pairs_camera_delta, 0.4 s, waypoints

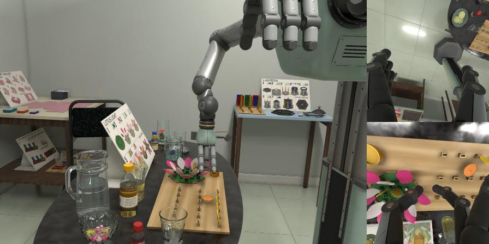R 80 169 1223, -6 99 14, 6 14 -99, 16, tips 0 -18 145, 23 101 131, 0 16 147, -23 102 129. L 106 -110 413, -3 97 22, -13 -22 97, 126, tips 0 76 145, 23 -74 147, 0 -74 147, -23 -74 147. Base. Camera 530, 3 -97 -22

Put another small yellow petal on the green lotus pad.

R: position x=+11 y=+15 z=-64 rotation rx=+1.2 ry=-35.8 rz=-13.1 grip=+1 thumb thumb_x=+0 thumb_y=+0 thumb_z=+0 index index_x=+0 index_y=+2 index_z=-2 middle middle_x=+0 middle_y=+0 middle_z=+0 ring ring_x=+0 ring_y=+0 ring_z=+0 | L: position x=+0 y=+0 z=+0 rotation rx=+0.0 ry=+0.0 rz=+0.1 | base forward=+0 left=+0 turn_left=+0.0
